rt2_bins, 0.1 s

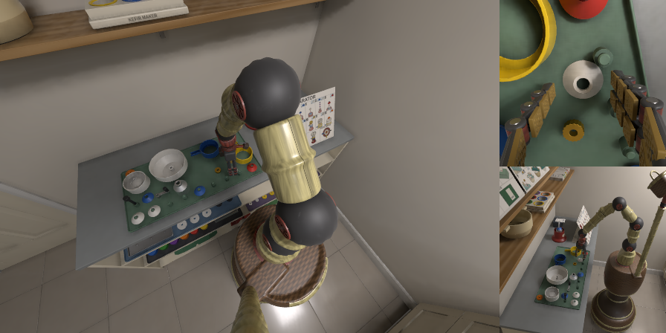R 450 -97 50, 0 0 -100, -87 49 0, 70. Base. Camera 27 145 821, 40 -35 -85, -66 -75 0

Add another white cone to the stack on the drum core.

0 128 128 122 128 128 128 120 128 128 128
